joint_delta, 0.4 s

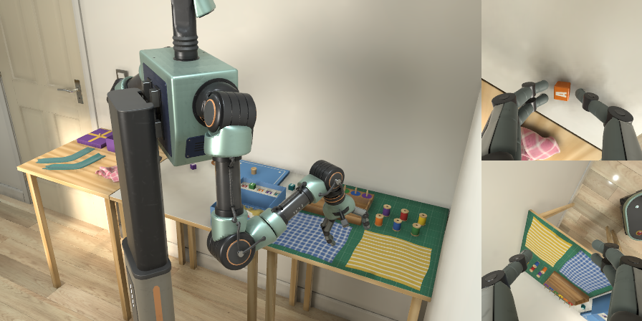R joints -11 12 128 10 -91 -153, 433 -268 1050, 42 0 -91, -85 34 -40, 92, tips 0 -55 146, 12 54 147, -12 54 147. L joints -45 54 53 96 -25 9, 60 716 829, 9 18 -98, -45 -87 -20, 41, tips 0 30 145, 12 -28 146, -12 -28 146. Torso joints 916. Base. Camera -313 -1114 1819, 38 81 -44, 91 -42 0

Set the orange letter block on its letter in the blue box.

R500500500500500500501t500500500i500500500m500500500 L522489476506489471501t500500500i500500500m500500500 B500500500
